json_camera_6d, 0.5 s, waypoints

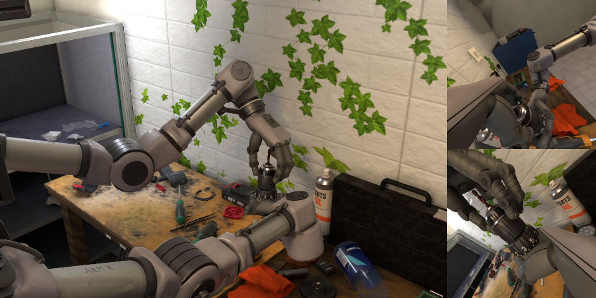R 54 130 1147, -84 -6 55, 54 -23 81, 1, tips 29 60 104, 26 108 122, 5 43 111, -11 54 122, -40 102 103. L 100 57 1100, -3 95 30, -80 -21 57, 43, tips 14 -17 124, 23 -75 125, 5 -75 126, -12 -43 56, -28 -40 51. Base. Camera 1462, -3 -90 -43
{"right": {"position": [0.054, 0.130, 1.147], "rotation": [-0.073, -0.971, -0.226, 0.544, -0.229, 0.807], "gripper": 0.001, "thumb": [0.029, 0.060, 0.104], "index": [0.026, 0.108, 0.122], "middle": [0.005, 0.043, 0.111], "ring": [-0.011, 0.054, 0.122], "little": [-0.040, 0.102, 0.103]}, "left": {"position": [0.100, 0.057, 1.100], "rotation": [-0.601, 0.219, -0.769, -0.799, -0.205, 0.565], "gripper": 0.043, "thumb": [0.014, -0.017, 0.124], "index": [0.023, -0.075, 0.125], "middle": [0.005, -0.075, 0.126], "ring": [-0.012, -0.043, 0.056], "little": [-0.028, -0.040, 0.051]}, "base": [0.000, 0.000, 0.000]}

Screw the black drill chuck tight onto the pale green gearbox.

{"right": {"position": [0.054, 0.130, 1.147], "rotation": [-0.079, -0.972, -0.222, 0.545, -0.229, 0.807], "gripper": 0.000, "thumb": [0.028, 0.072, 0.093], "index": [0.026, 0.108, 0.122], "middle": [0.005, 0.040, 0.109], "ring": [-0.011, 0.054, 0.122], "little": [-0.040, 0.102, 0.104]}, "left": {"position": [0.102, 0.057, 1.101], "rotation": [0.434, 0.281, -0.856, -0.900, 0.102, -0.423], "gripper": 0.048, "thumb": [0.015, -0.015, 0.124], "index": [0.023, -0.078, 0.125], "middle": [0.005, -0.079, 0.126], "ring": [-0.012, -0.041, 0.065], "little": [-0.027, -0.038, 0.059]}, "base": [0.000, 0.000, 0.000]}
